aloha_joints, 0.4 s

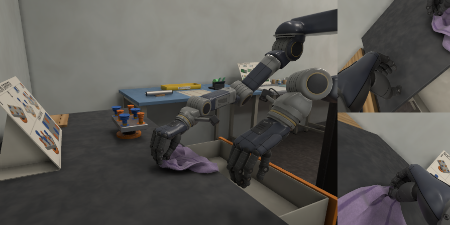R joints 4 53 -42 40 27 -25 6, 764 -47 890, 38 13 -91, 87 29 41, 0, tips 17 43 124, 21 57 125, 5 50 127, -12 47 122, -28 50 110. L joints 37 64 -70 71 47 -64 19, 649 203 941, 0 0 -100, -98 18 0, 42, tips 14 -18 124, 22 -75 126, 3 -75 126, -12 -75 122, -27 -77 109. Torso joints 611. Base. Camera 1007 571 1213, -39 -89 -25, -92 40 0
[0.649, 1.119, -1.220, 1.246, 0.825, -1.108, 0.326, 0.43, 0.014, -0.018, 0.124, 0.022, -0.075, 0.126, 0.003, -0.075, 0.126, -0.012, -0.075, 0.122, -0.027, -0.077, 0.109, 0.072, 0.933, -0.725, 0.694, 0.475, -0.431, 0.103, 0.00, 0.017, 0.043, 0.124, 0.021, 0.057, 0.125, 0.005, 0.050, 0.127, -0.012, 0.047, 0.122, -0.028, 0.050, 0.110, 0.611, 0.000, 0.000, 0.000]

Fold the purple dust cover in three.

[0.663, 1.115, -1.221, 1.267, 0.815, -1.118, 0.340, 0.42, 0.015, -0.019, 0.124, 0.021, -0.075, 0.126, 0.003, -0.075, 0.126, -0.012, -0.075, 0.122, -0.027, -0.076, 0.109, 0.071, 0.935, -0.727, 0.683, 0.488, -0.409, 0.089, 0.36, 0.015, 0.020, 0.124, 0.021, 0.073, 0.126, 0.004, 0.074, 0.126, -0.013, 0.072, 0.122, -0.028, 0.074, 0.110, 0.611, 0.000, 0.000, 0.000]
